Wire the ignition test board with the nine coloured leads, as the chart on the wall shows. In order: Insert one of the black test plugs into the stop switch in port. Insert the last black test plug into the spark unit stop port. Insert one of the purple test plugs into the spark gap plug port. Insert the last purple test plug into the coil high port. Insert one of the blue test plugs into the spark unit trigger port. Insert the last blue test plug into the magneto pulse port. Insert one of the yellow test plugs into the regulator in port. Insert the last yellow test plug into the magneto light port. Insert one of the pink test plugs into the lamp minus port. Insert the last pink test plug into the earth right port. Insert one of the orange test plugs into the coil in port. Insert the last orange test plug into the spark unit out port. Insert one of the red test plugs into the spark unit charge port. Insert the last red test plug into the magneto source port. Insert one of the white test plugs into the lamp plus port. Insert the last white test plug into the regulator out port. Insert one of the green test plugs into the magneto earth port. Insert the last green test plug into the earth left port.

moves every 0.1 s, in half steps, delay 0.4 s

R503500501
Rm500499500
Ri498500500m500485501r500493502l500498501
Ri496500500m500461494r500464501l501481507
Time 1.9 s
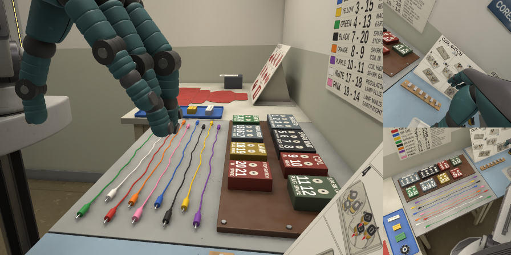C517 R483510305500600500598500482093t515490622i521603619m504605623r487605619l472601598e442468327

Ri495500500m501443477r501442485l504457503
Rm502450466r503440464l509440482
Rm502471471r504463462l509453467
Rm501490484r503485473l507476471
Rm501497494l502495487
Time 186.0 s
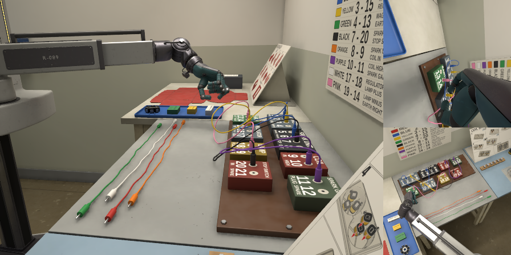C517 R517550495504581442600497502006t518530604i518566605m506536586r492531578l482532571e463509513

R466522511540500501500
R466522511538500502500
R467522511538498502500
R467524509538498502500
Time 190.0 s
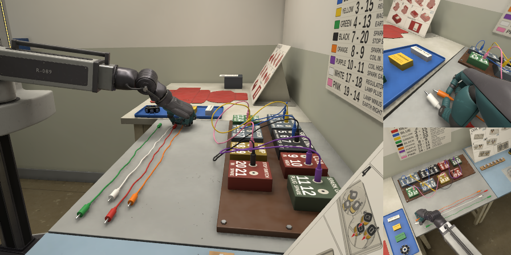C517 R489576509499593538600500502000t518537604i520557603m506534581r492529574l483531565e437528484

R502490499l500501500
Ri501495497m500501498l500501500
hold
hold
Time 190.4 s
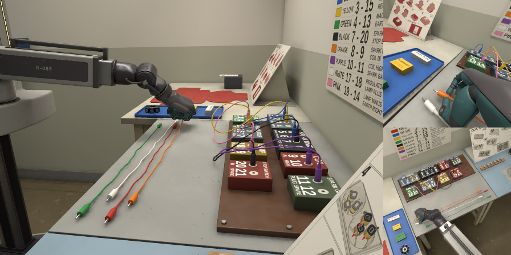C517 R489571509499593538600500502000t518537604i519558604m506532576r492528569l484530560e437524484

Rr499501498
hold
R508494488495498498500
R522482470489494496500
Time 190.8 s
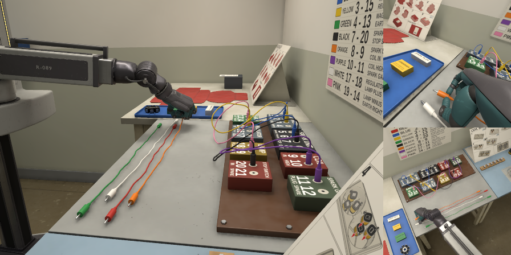C517 R489570510499593538600500502000t518537604i520558604m507533574r492529568l483531559e437523484

R535470451481492493500r500500497
R546462437475490489500
R553454428471486489500t500504498i501494497m500500499l501500500
R555452424471486489500t500505497i501493496m500499498r500500497l500500499
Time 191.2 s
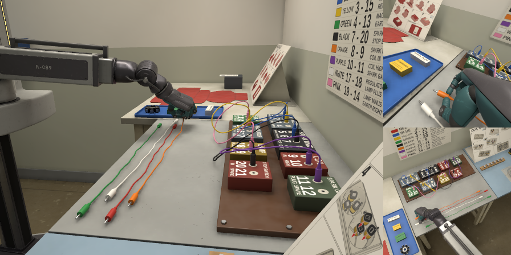C517 R490569508500594535600499503000t518537604i520558604m507533573r492529567l483531559e437522483

R556450421467486486500t500506496i501492495m500499497r500500497
R556450421467486486500t501507496i501491495r500500497
R556450421470486487500t501508495i501491494l501500500
R556450421467486486500l501500500
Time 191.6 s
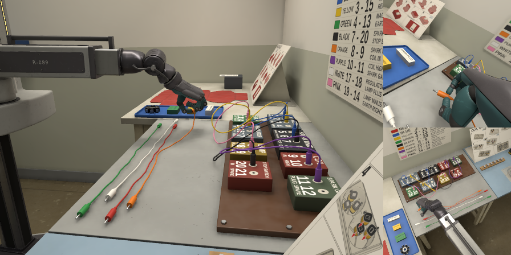C517 R501560494504598517599493513000t518537604i520558604m507533573r492529566l483531558e445515478

R556450421467486486500i502491494
R555450422467486486500
R556454420467486486500
R555468422469486486500
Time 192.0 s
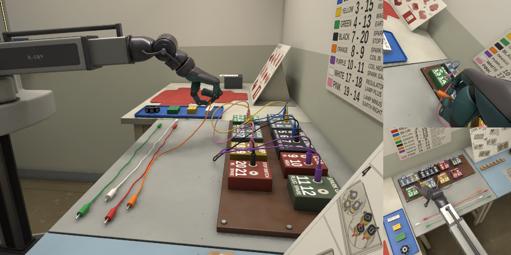C517 R514549476514599495596488526000t518537604i519557604m507532570r492529565l483531557e455506469

R556482420469486486500
R555498418467484486500
R555510418466484487500
R556516420467486486500
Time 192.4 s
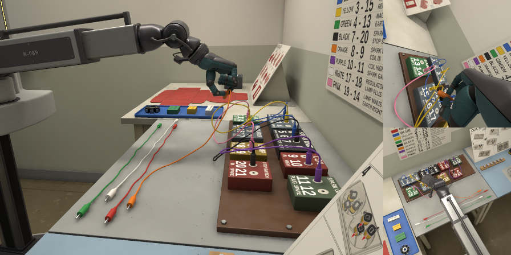C517 R526538458525593474591487539000t518537604i519557603m507532570r492529564l483531557e464498461

R556516420469486486500
R556516420467486485500
R556518420467486485500
R556518421467486486500
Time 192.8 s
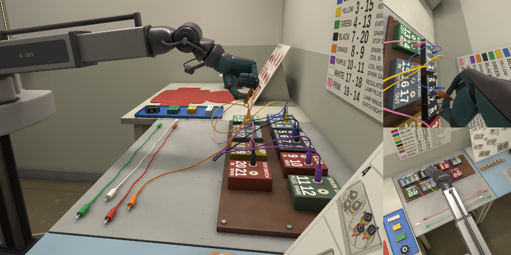C517 R539538440538582456584489553000t518537604i519557603m507532570r492529564l483531557e473500450

R556520420467486486500
R555518422467486486500
R547526434473488488500
R535536451481490491500
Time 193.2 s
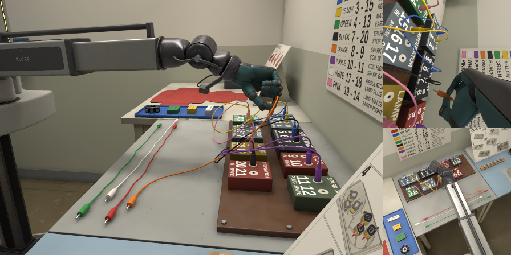C517 R551540425550567445578494563000t518537604i519557603m507532570r492529564l483531557e481507438

R518544472489494494500
R506544489t501507496i502492496m500500499
R501534497t501504497i501495497
R500516500t500503498i500496498m500501500
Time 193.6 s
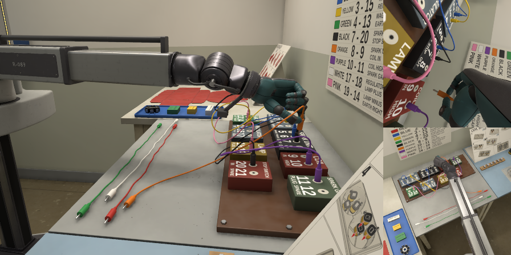C517 R564544407563546437570503572000t518537604i519557603m507532570r492529564l483531557e490516426

Rm500500502l501500502
Rr499500499
Ri501495497m500500502
hold
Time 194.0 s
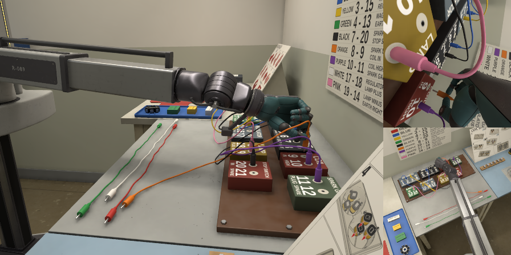C517 R566552405565543437568504573000t518537604i520557604m507532570r492529564l483531557e492525423

hold
R500504500498500501500
R499510503
R499512503498500501500
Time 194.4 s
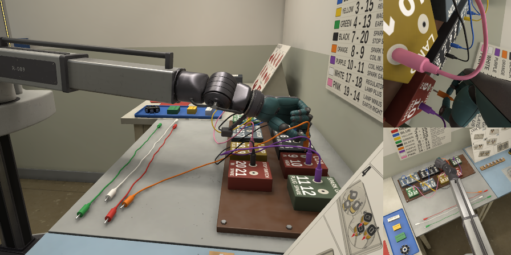C517 R566553405565543437568504573000t518537604i519558604m507532572r492529565l483531557e492525423

R500512500
R500512500
R500510500
R500506500
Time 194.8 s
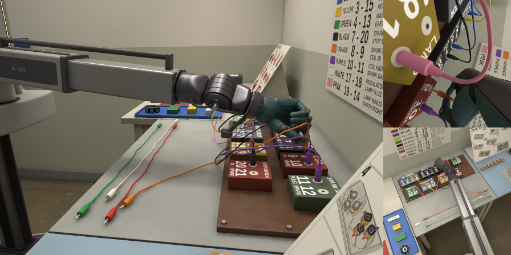C517 R566554405564543437568505573000t518537604i519558604m507532572r492529565l483531557e492526423

hold
hold
Rt501505497i501494497m500500501r500501500l501500502
R500500500t501508496i502491495
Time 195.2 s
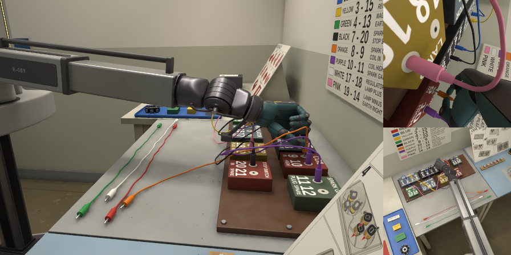C517 R566556405564542436568505573000t518537604i519558604m507532572r492529565l483531557e492528423

R500504500t501509495i502489494m500500499r500500498l501500501
R500508500t501510494
R502510499t502511493i502489493m500500498l500500499
R502512499t502513492i501487491
Rt503515490i503486490
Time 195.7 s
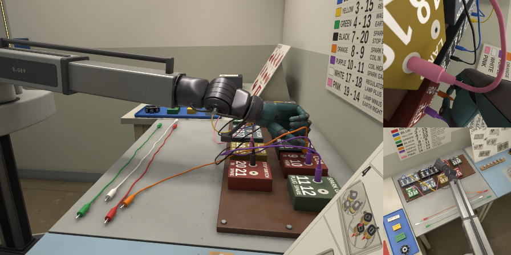C517 R566556406564543436568505573000t518537604i519557604m507532573r492529566l483531558e492528424

Rt503517489i504485489
Rt503519487i503483488m500500499
Rt504521485i504482486
R501504497
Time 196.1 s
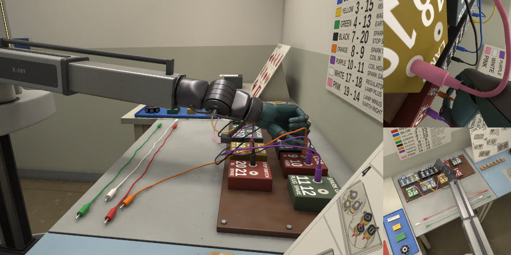C517 R566558406564543436568505573000t517537604i519556603m507532571r492529564l483531557e492530424

R500508496504500500500
R500514496507500501500
R502518495504500500500
R503520497
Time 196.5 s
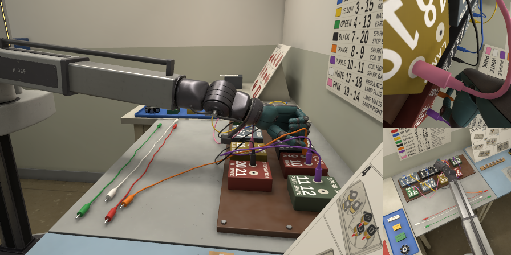C517 R566558406564543436568505573000t517537604i519556603m507532570r492529564l482531557e492530424

R501520497
hold
hold
R503514497
